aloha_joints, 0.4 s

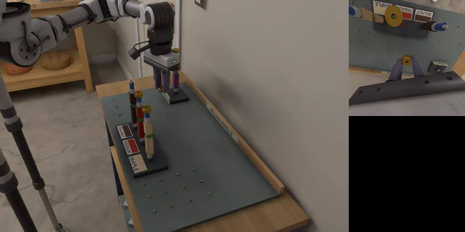R joints -40 95 79 119 81 97 76, 633 -144 210, 1 0 -100, -40 92 0, 25. Torso joints 666. Base. Camera 390 -927 685, 28 76 -58, 94 -34 0
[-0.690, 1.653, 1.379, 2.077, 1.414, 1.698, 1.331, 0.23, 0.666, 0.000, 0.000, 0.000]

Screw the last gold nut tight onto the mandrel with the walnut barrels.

[-0.815, 1.708, 1.272, 2.234, 1.277, 1.714, 0.983, 0.00, 0.666, 0.000, 0.000, 0.000]
